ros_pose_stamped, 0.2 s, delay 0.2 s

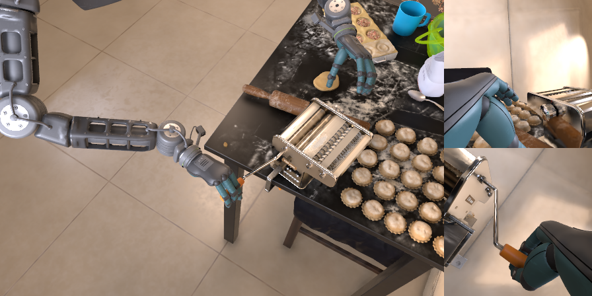R 638 -112 6, 69 9 -72, 71 11 70, 0, tips 16 44 121, 22 52 125, 5 42 120, -12 45 121. L 610 292 110, 42 -62 -66, -85 -1 -53, 91, tips 15 6 124, 20 -100 125, 4 -99 125, -12 -100 122. Base. Camera 940 -398 886, -42 34 -84, 63 78 0
right_pose: {position: {x: 0.6383, y: -0.1121, z: 0.0059}, orientation: {x: 0.606, y: 0.701, z: 0.280, w: 0.250}}
right_gripper: {position: 0.0000}
right_thumb: {thumb_x: 0.0159, thumb_y: 0.0443, thumb_z: 0.1212}
right_index: {index_x: 0.0215, index_y: 0.0522, index_z: 0.1253}
right_middle: {middle_x: 0.0051, middle_y: 0.0424, middle_z: 0.1195}
right_ring: {ring_x: -0.0119, ring_y: 0.0454, ring_z: 0.1208}
left_pose: {position: {x: 0.6103, y: 0.2919, z: 0.1098}, orientation: {x: 0.579, y: -0.704, z: 0.409, w: 0.041}}
left_gripper: {position: 0.0909}
left_thumb: {thumb_x: 0.0146, thumb_y: 0.0063, thumb_z: 0.1240}
left_index: {index_x: 0.0205, index_y: -0.0996, index_z: 0.1252}
left_middle: {middle_x: 0.0040, middle_y: -0.0995, middle_z: 0.1250}
left_ring: {ring_x: -0.0125, ring_y: -0.1000, ring_z: 0.1219}
base: {forward: 0.0000, left: 0.0000, turn_left: 0.000}

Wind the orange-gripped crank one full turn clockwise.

right_pose: {position: {x: 0.5995, y: -0.1155, z: 0.0564}, orientation: {x: 0.608, y: 0.703, z: 0.275, w: 0.246}}
right_thumb: {thumb_x: 0.0202, thumb_y: 0.0754, thumb_z: 0.1037}
right_index: {index_x: 0.0180, index_y: 0.0225, index_z: 0.1084}
right_middle: {middle_x: 0.0050, middle_y: 0.0383, middle_z: 0.1168}
right_ring: {ring_x: -0.0110, ring_y: 0.0414, ring_z: 0.1188}
left_pose: {position: {x: 0.6103, y: 0.2926, z: 0.1099}, orientation: {x: 0.579, y: -0.704, z: 0.409, w: 0.041}}
left_gripper: {position: 0.0914}
left_thumb: {thumb_x: 0.0147, thumb_y: 0.0065, thumb_z: 0.1241}
left_index: {index_x: 0.0204, index_y: -0.0998, index_z: 0.1251}
left_middle: {middle_x: 0.0040, middle_y: -0.1004, middle_z: 0.1250}
left_ring: {ring_x: -0.0124, ring_y: -0.1002, ring_z: 0.1219}
